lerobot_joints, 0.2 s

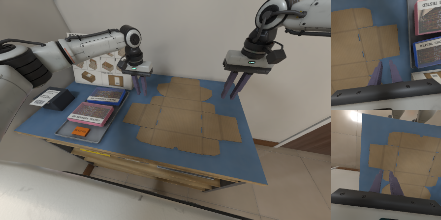R joints 117 27 -117 79 -63 82 -136, 532 -167 168, -1 0 -100, -1 100 0, 25. L joints 91 36 -90 75 90 -91 40, 559 231 88, 0 0 -100, -1 100 0, 25. Torso joints 315. Base. Head 12 50. Camera 145 16 479, 63 13 -77, 21 -98 0
{"right_j1.pos": 116.9, "right_j2.pos": 26.5, "right_j3.pos": -117.1, "right_j4.pos": 78.7, "right_j5.pos": -63.2, "right_j6.pos": 82.1, "right_j7.pos": -136.1, "right_grip.pos": 19, "left_j1.pos": 90.6, "left_j2.pos": 35.5, "left_j3.pos": -89.6, "left_j4.pos": 74.8, "left_j5.pos": 90.2, "left_j6.pos": -90.9, "left_j7.pos": 39.7, "left_grip.pos": 20, "t1.pos": 314.7, "forward.pos": 0.0, "left.pos": 0.0, "turn_left.pos": 0.0, "pan.pos": 12.0, "tilt.pos": 50.1}

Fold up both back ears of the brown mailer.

{"right_j1.pos": 111.6, "right_j2.pos": 26.2, "right_j3.pos": -118.0, "right_j4.pos": 74.1, "right_j5.pos": -66.0, "right_j6.pos": 78.8, "right_j7.pos": -139.8, "right_grip.pos": 7, "left_j1.pos": 89.8, "left_j2.pos": 33.4, "left_j3.pos": -89.6, "left_j4.pos": 71.1, "left_j5.pos": 89.7, "left_j6.pos": -90.3, "left_j7.pos": 38.3, "left_grip.pos": 7, "t1.pos": 314.7, "forward.pos": 0.0, "left.pos": -0.1, "turn_left.pos": 0.0, "pan.pos": 12.0, "tilt.pos": 50.0}
